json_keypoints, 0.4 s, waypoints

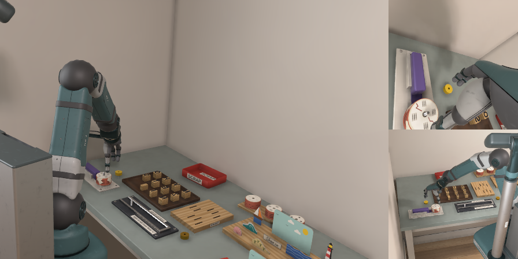R 498 297 876, 0 0 -100, 84 54 0, 90, tips 15 -5 124, 21 99 126, 5 100 125. Camera -602 -905 1589, 76 57 -33, 62 -78 8
{"arm": {"points": [497.7, 297.4, 996.2, 452.1, 267.8, 876.0, 544.4, 327.0, 876.4], "thumb": [15.0, -5.3, 124.5], "index": [20.6, 99.2, 125.6], "middle": [4.6, 99.6, 125.3]}}

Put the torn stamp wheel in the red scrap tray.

{"arm": {"points": [463.9, 282.6, 993.9, 417.4, 252.6, 874.0, 509.4, 312.8, 873.7], "thumb": [14.9, -5.2, 124.5], "index": [20.6, 100.0, 124.8], "middle": [4.6, 99.3, 125.3]}}
